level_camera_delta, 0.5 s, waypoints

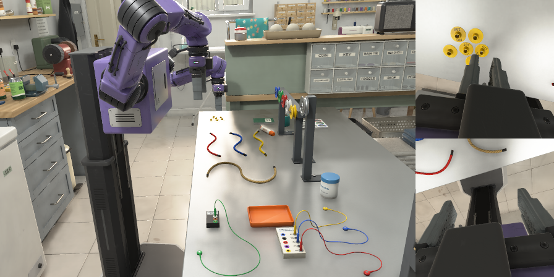R -37 270 1177, 0 100 0, -12 0 -99, 94. L 35 475 1720, 0 100 0, 9 0 -100, 19. Base. Camera 1348, -1 35 94, 100 4 0

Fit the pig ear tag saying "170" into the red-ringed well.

L491553504 B500500500
